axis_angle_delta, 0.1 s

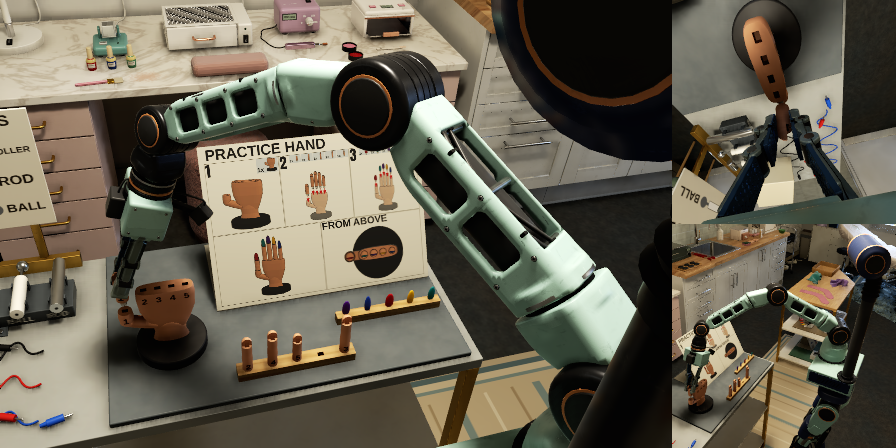R 540 473 179, 0 36 -93, -100 0 0, 18. Base. Camera -247 390 901, 74 -25 -63, -28 -96 5

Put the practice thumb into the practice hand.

position: 0.0 0.0 -0.3; rotation: 0.00 0.00 1.00 7.5; gripper: 0.0
base: 0.0 0.0 0.0
